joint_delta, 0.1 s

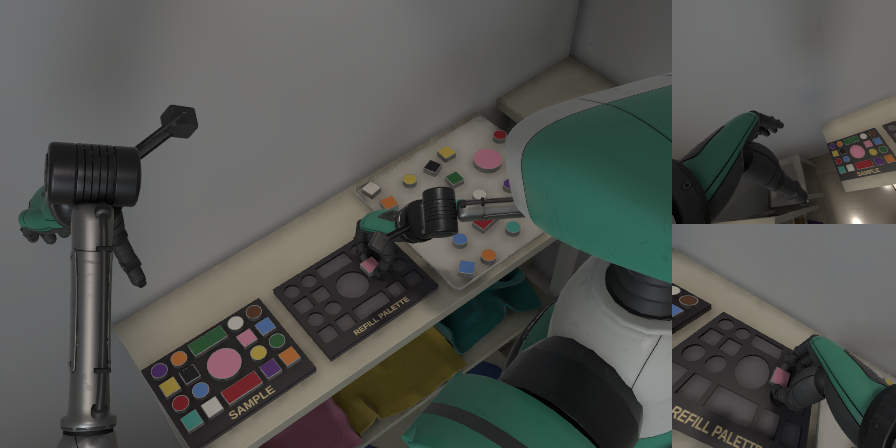R joints 21 39 -44 105 13 -60 65, 488 -146 28, 5 21 -98, 98 -19 1, 11, tips 15 29 124, 15 66 125, 7 44 63, -10 42 56, -22 41 51. L joints 94 61 -56 107 74 -96 40, 498 261 470, 0 0 -100, -100 0 0, 96, tips 15 12 123, 21 -106 124, 4 -106 125, -13 -107 122, -28 -104 102. Torso joints 303. Base. Camera -58 442 1096, 47 -44 -77, -74 -67 -7

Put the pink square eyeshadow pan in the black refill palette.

R502502502505505494498489t501511497i501490497m500500501r500500500l500500500 L500500500500500500500500 B500500500
